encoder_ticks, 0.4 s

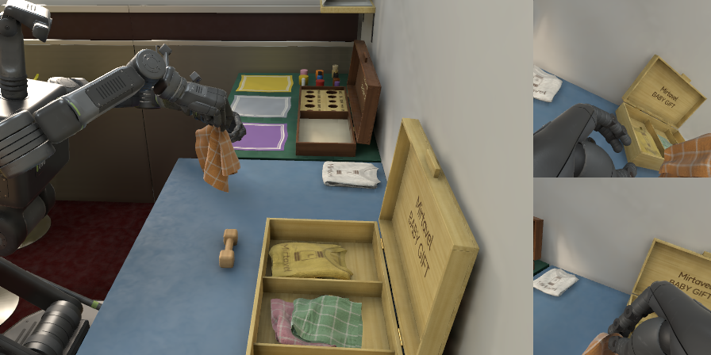R joints 131 38 -96 98 -100 61 -105, 590 -79 1102, 19 37 -91, 98 -3 20, 0, tips 16 36 125, 24 47 125, 7 48 125, -10 43 55, -22 42 51. L joints 72 57 -60 111 67 -23 92, 570 98 995, 12 -96 -25, -99 -12 -1, 21, tips 16 -30 123, 24 -66 125, 6 -66 124, -10 -40 65, -21 -39 59. Torso joints 184. Base. Camera 796 -1199 1561, -8 88 -47, 100 8 -1
3536,2485,954,3164,911,2738,848,0,16,36,125,24,47,125,7,48,125,-10,43,55,-22,42,51,2865,2695,1368,3315,2816,1785,3093,21,16,-30,123,24,-66,125,6,-66,124,-10,-40,65,-21,-39,59,184,0,0,2048

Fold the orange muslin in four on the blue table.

3559,2422,929,3156,850,2809,1005,0,17,55,119,21,40,122,6,41,121,-11,43,56,-22,42,51,2773,2661,1447,3374,2534,1718,3331,28,15,-26,125,24,-68,126,6,-68,126,-10,-40,66,-21,-39,59,184,0,0,2048
